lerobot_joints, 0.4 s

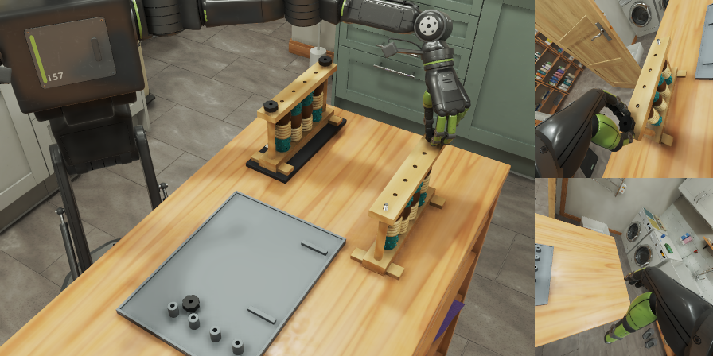R joints 91 33 -55 87 -121 100 -138, 580 -179 341, 0 0 -100, 100 0 0, 96, tips 15 -12 123, 21 106 124, 4 106 125, -13 107 122, -28 104 102. L joints 103 71 -106 35 122 -64 -48, 487 682 184, 0 0 -100, -100 10 0, 26, tips 15 -25 124, 24 -66 126, 7 -66 125, -10 -42 56, -22 -42 51. Torso joints 454. Base. Camera 1302 27 938, -71 24 -66, 34 94 -2
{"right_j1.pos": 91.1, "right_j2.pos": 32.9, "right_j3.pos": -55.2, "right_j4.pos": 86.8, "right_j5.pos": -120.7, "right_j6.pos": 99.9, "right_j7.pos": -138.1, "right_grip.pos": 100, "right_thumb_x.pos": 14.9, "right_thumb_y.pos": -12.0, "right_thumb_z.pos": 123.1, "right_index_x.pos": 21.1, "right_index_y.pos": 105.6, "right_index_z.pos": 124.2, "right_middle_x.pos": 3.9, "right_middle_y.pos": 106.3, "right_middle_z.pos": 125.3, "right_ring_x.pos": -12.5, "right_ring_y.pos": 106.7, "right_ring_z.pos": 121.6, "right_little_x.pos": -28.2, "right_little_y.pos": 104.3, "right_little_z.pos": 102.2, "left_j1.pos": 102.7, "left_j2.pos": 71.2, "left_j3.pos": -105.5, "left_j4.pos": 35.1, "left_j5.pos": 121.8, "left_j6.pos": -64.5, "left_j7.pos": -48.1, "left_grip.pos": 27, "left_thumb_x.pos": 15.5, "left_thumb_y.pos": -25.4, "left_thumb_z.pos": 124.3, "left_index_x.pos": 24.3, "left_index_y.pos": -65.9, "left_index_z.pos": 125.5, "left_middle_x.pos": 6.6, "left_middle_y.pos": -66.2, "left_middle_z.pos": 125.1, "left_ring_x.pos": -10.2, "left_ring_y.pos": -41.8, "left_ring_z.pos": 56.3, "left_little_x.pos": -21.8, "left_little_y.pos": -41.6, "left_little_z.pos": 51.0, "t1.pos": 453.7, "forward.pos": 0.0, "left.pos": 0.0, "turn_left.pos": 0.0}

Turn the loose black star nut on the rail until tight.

{"right_j1.pos": 91.1, "right_j2.pos": 32.9, "right_j3.pos": -55.2, "right_j4.pos": 86.8, "right_j5.pos": -120.7, "right_j6.pos": 100.0, "right_j7.pos": -138.0, "right_grip.pos": 100, "right_thumb_x.pos": 14.9, "right_thumb_y.pos": -12.0, "right_thumb_z.pos": 123.1, "right_index_x.pos": 21.1, "right_index_y.pos": 105.6, "right_index_z.pos": 124.3, "right_middle_x.pos": 3.9, "right_middle_y.pos": 106.3, "right_middle_z.pos": 125.3, "right_ring_x.pos": -12.6, "right_ring_y.pos": 106.7, "right_ring_z.pos": 121.6, "right_little_x.pos": -28.2, "right_little_y.pos": 104.3, "right_little_z.pos": 102.2, "left_j1.pos": 101.3, "left_j2.pos": 69.5, "left_j3.pos": -104.4, "left_j4.pos": 31.2, "left_j5.pos": 123.8, "left_j6.pos": -66.8, "left_j7.pos": -53.0, "left_grip.pos": 12, "left_thumb_x.pos": 15.5, "left_thumb_y.pos": -33.6, "left_thumb_z.pos": 122.5, "left_index_x.pos": 23.0, "left_index_y.pos": -61.5, "left_index_z.pos": 124.3, "left_middle_x.pos": 5.7, "left_middle_y.pos": -61.7, "left_middle_z.pos": 124.2, "left_ring_x.pos": -10.2, "left_ring_y.pos": -43.8, "left_ring_z.pos": 55.3, "left_little_x.pos": -21.2, "left_little_y.pos": -40.9, "left_little_z.pos": 51.4, "t1.pos": 453.8, "forward.pos": 0.0, "left.pos": 0.0, "turn_left.pos": 0.0}
